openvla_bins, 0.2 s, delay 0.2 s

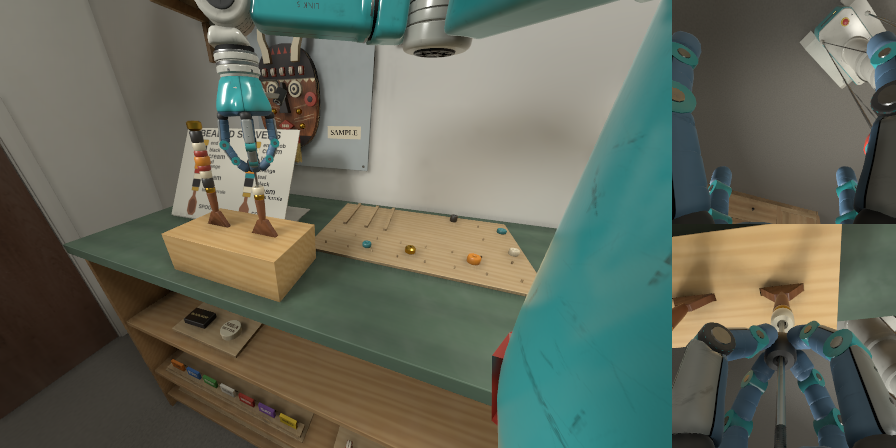R -142 -105 391, 1 90 45, 30 42 -86, 14, tips 0 -15 123, 12 0 124, 0 12 123, -15 0 123. L -390 -170 -41, 0 90 44, 66 -33 67, 126, tips 0 73 123, 73 0 123, 0 -73 123, -73 0 123. Base. Head -49 26. Camera 1103, 0 -90 -44

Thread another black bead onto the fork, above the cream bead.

128 122 125 128 128 128 36 128 123 129 134 129 130 128 133 129 122 129 130 128 128 128 128 128 128 255 128 128 128 128 128 128 128 128 128 128 128 128 128 128 128 128 128
